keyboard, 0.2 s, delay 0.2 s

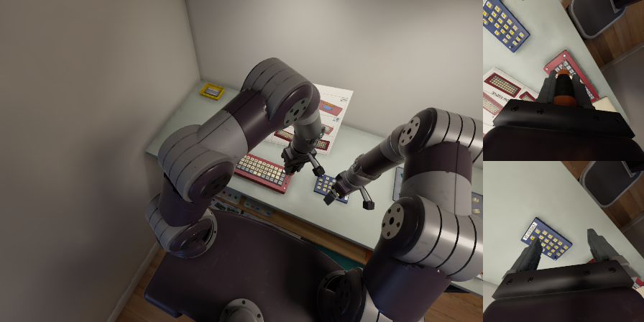R 361 777 295, -1 100 -1, -89 -1 -45, 88. L 181 691 362, 0 100 0, -96 0 -29, 30. Base. Head 24 60. Camera 1751, 0 87 50, 100 0 0

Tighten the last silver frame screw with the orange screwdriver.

L> s1 q4 x30
